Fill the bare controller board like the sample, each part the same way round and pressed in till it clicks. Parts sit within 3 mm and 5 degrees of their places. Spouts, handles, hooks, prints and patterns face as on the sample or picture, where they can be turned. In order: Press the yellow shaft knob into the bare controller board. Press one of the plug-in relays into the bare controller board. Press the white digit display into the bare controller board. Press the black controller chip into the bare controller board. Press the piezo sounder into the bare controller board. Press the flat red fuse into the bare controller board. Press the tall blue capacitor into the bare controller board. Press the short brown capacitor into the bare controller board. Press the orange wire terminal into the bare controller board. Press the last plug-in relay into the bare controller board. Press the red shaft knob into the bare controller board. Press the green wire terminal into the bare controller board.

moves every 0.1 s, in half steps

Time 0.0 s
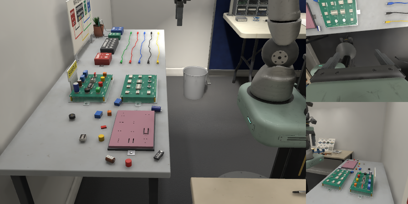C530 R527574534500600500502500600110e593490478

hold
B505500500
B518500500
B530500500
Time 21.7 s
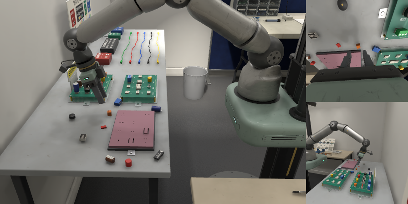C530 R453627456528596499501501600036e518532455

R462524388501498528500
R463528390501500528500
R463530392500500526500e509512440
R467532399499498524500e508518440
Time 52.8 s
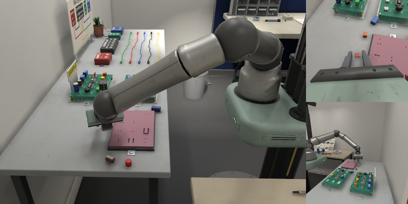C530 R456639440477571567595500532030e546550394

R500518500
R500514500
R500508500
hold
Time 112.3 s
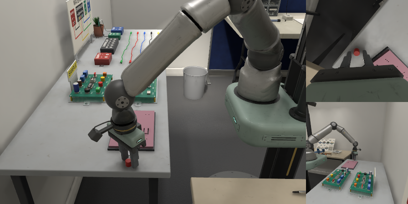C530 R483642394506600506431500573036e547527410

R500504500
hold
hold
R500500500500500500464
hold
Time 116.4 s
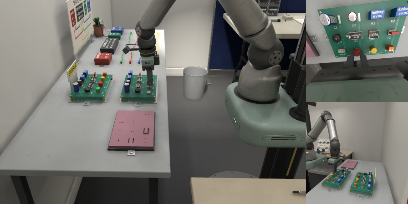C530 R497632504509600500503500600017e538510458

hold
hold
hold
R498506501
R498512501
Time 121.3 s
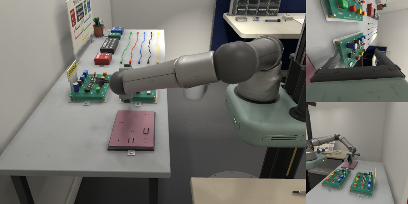C530 R476623485502542591501409542110e547564389

R494520507511500500500
R499512507
R502504504500500500500
hold
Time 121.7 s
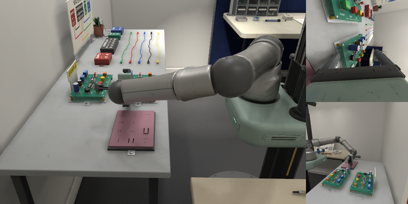C530 R475626486502538593501407538110e546570388

R500500500
hold
R500500504504500500500
R500498511508500499500e502528495
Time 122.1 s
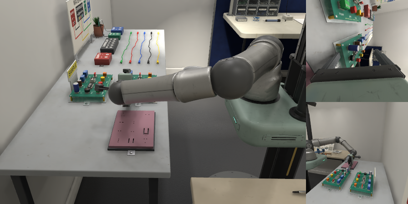C530 R475626487502536593501407535110e546571388

R501498513508500499500e502530495
R500500511509500501500e499522498
R500500511509500501500e499522498
R500500511509500501500
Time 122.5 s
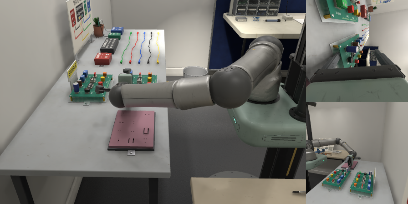C530 R475625490502529596501404529110e546577388

R501500513509500501500
R500502511508500499500
R500500511508500499500
R500500511506500500500
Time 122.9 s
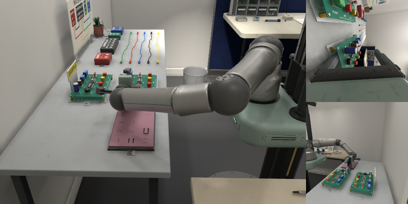C530 R475625492502523597500403523110e545582388

R500500511507500501500
R500500511509500501500
R499500509508500499500
R499498509508500499500
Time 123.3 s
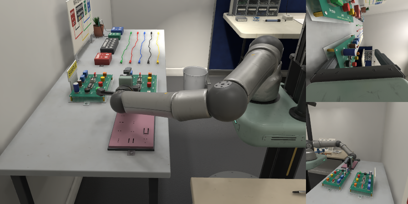C530 R475625494503518598500402518110e545587388

R500496511509500501500
R500498511509500501500
R500498511508500499500
R500498511506500500500
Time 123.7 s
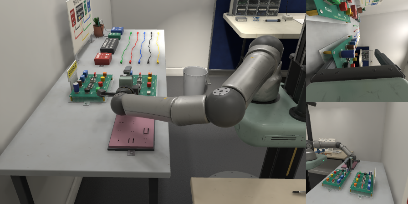C530 R475625497503511599500401511110e545591388

R501498513506500500500
R500498511506500500500
R500498511504498500500
R500500511
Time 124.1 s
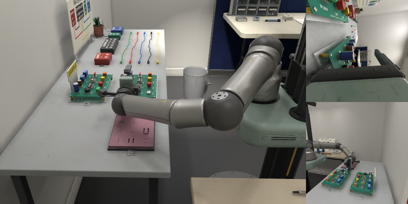C530 R475624499502507600500400507110e544594389

R500500511503500501500
R500500511
R500500511502500499500
R501500513502500499500
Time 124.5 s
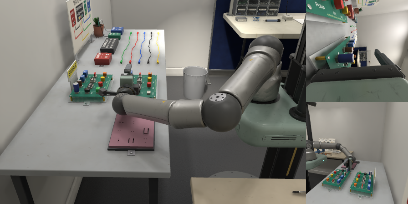C530 R475624502502506600500400506110e543596390

R501500513502500499500
R500500511502500499500
R502500510
R503500507
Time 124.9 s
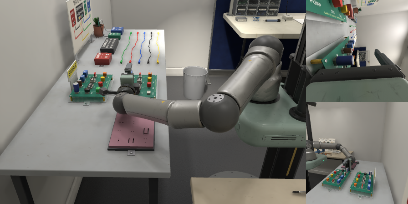C530 R476624504502505600500400505110e542597391

R506500504
R507500501
R511500500
R513500499
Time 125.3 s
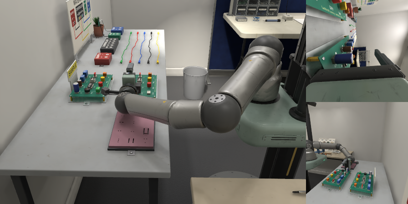C530 R478624504502505600500400505110e543597390

R511500500
R511500500
R511500500
R511500500
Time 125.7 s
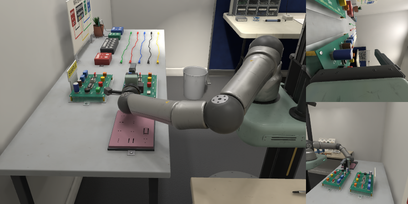C530 R480624504502505600500400505110e545597389

R511500500
R513500499
R513500499
R511500500
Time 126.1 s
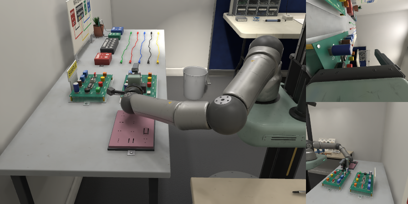C530 R483624504502505600500400505110e546597388

R511500500
R511500500
R511500500
R511500500
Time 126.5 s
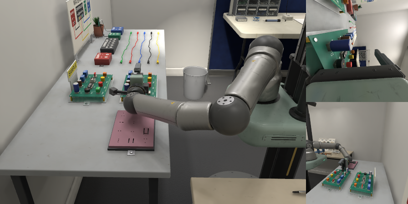C530 R485624504502505600500400505110e548597387

R513500499
R513500499
R511500500
R511500500
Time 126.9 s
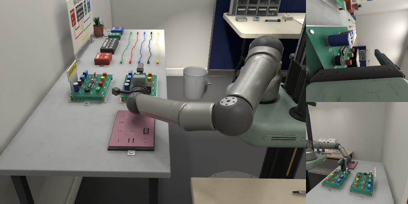C530 R488624504502505600500400505110e549596386

R513500499503502501500
R513500499
R511500500500504500500
R511500500
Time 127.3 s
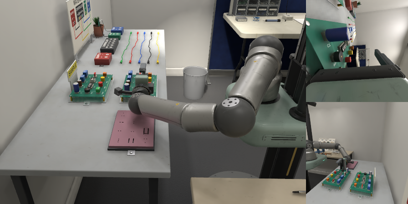C530 R490624504504504600500400504110e551597385

R511500500500502500500
R513500499500502500500
R513500499500504500500
R513500499
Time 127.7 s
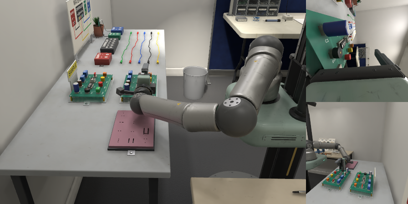C530 R493624504506504600500400504110e551596385

R513500499500502500500
R513500499500502500500
R513500499500504500500e506506498
R513500499
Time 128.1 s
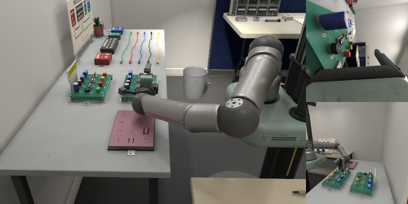C530 R496624504508504600500400504110e553597384

R511500500500502500500
R508500499
hold
R500500500
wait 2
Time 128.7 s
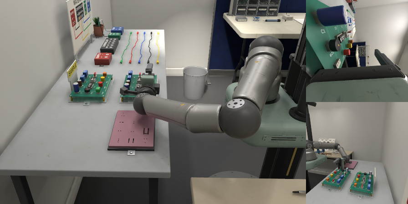C530 R497624504509504600500400504110e553597384

R503500501500502500500
R506500500
R506500500500502500500
R506500500500502500500
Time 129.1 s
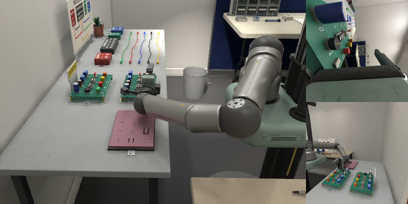C530 R498624504510504599500400504110e554596384

R506500500
R504500498500502500500
hold
R497500499
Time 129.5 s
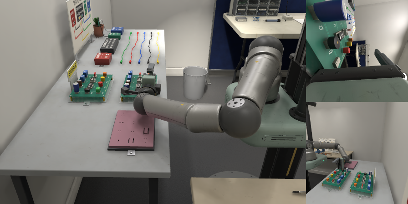C530 R499624503511504599500400504110e553596384

R496500495498500501500
R494500490498498501500
R494500481497498499500
R494500476496498500500
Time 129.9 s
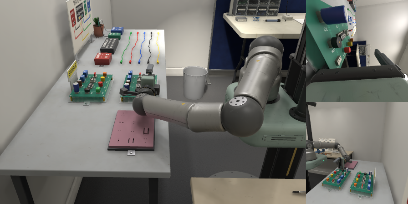C530 R497624500510506599500400506110e554595383

R494502474492500501500
R494504474490500502500
R496504476487500501500
R497504477483500501500
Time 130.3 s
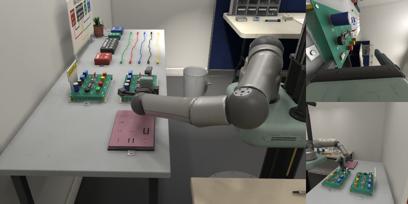C530 R496625495510515598501401515110e556588382

R497504477481500501500
R498502475481500501500
R499500472479500502500
R499500472477500503500
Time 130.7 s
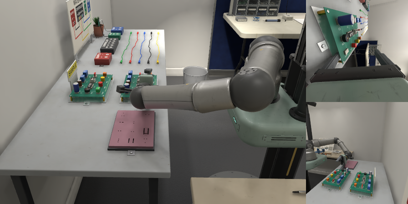C530 R496625489509530595503405530110e556576382

R500496474476500504500
R500492480473500503500
R502494488479500502500
hold
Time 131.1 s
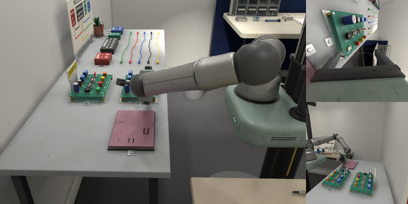C530 R496624485508545589505411545110e557560384

hold
hold
R500488500496500500460
R502478499490500502460
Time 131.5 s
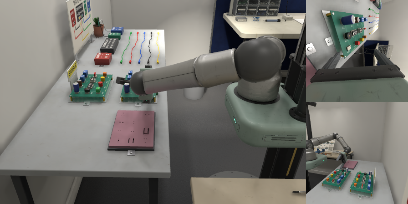C530 R496623485508547588505412547092e557558385

R508482508478498505460
R512494514466498506460
R516504524454500509466e486380571
R518514527447498509500
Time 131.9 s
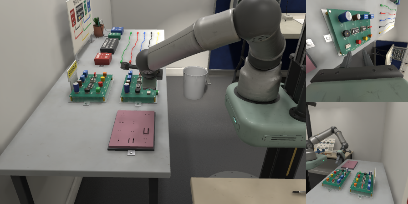C530 R499622489505570571508429570034e556538395

R519522529447498509500
R520524528447498509500
R520526526446498510500
R518526527446498510500e486412675
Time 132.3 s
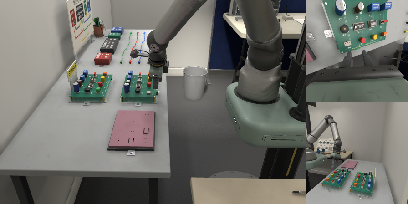C530 R503628495498593537511464592034e552511426

R515526526451498507500e489442656
R516526524456498508500e488466637
R513524521462500507500e489480619
R509522516470500506500e491492597
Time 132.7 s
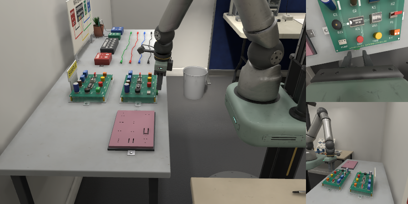C530 R506633500492599507511494599034e549502457

R506516508482498503500
hold
R501500502498500501500
R500500500
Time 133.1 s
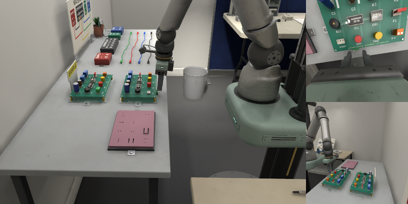C530 R507635501491600501511500599034e548502464

hold
hold
R500508500
R499520498499502498500
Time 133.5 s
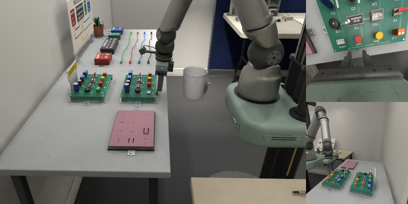C530 R507636500491600501511500599034e548502465

R498528496
R499530498
R500522500
R500510500
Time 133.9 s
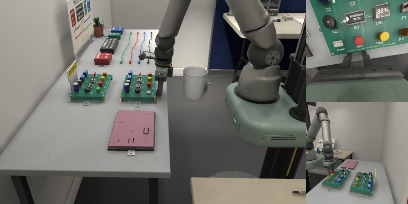C530 R507642500492600501512500599034e543505467

hold
hold
R500500500500500500466
hold
hold
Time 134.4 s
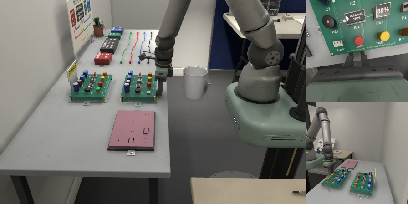C530 R507642500492600501512500599021e543505467

hold
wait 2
R506500500
R513498499
R516496498
